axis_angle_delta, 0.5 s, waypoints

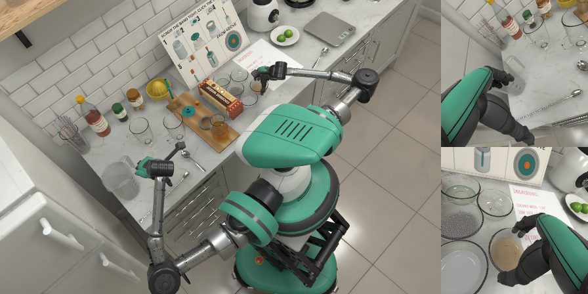R 440 -404 948, 17 20 -97, 77 -64 0, 76, tips 15 0 124, 23 92 125, 6 91 125, -10 43 56, -22 42 51. L 409 256 1137, 0 0 -100, -100 0 0, 96, tips 15 12 123, 21 -106 124, 4 -106 125, -12 -107 122, -28 -104 102. Base. Camera -217 461 2229, 40 -33 -85, -78 -62 -12

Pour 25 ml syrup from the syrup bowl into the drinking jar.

right position: 0.0 0.0 -0.5; rotation: -0.48 -0.61 0.63 0.1; gripper: 6.2; thumb: 0.1 2.0 0.0; index: -0.1 -1.3 0.1; middle: 0.0 -1.0 -0.1; ring: 0.0 0.0 0.0; little: 0.1 0.0 0.0
left position: 0.0 0.0 0.0
base: 0.0 0.0 0.0
